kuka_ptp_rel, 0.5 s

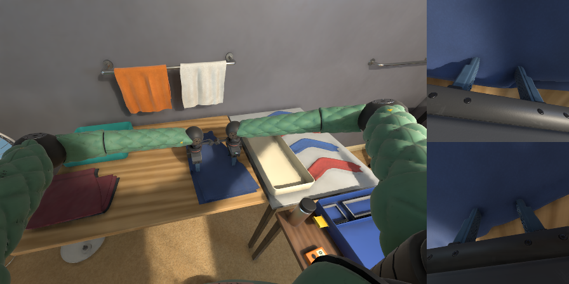R joints 80 50 -106 108 75 -69 -28, 702 -242 802, 0 0 -100, 100 0 0, 62. L joints 75 23 -100 99 -107 76 -11, 702 -46 802, 0 0 -100, -100 0 0, 62. Torso joints 729. Base. Camera 146 -20 1493, 71 -15 -69, -21 -98 0

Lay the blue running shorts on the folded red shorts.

R: PTP_REL {A1 -0.48, A2 -0.21, A3 -0.05, A4 -0.44, A5 -0.32, A6 0.34, A7 -0.07}
L: PTP_REL {A1 -0.33, A2 -0.11, A3 -0.16, A4 -0.36, A5 -0.28, A6 -0.29, A7 -0.12}
